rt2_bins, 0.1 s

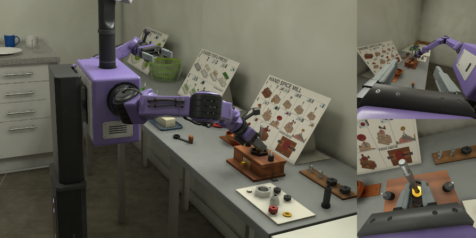R 591 -228 96, 75 5 -66, 8 -100 0, 26. L 371 323 344, 31 -95 -7, -95 -31 -7, 94. Base. Camera -345 -1723 784, 35 88 -32, 93 -36 3

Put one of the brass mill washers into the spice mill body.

0 129 128 126 128 128 128 254 128 128 128 128 128 128 0 128 128 128
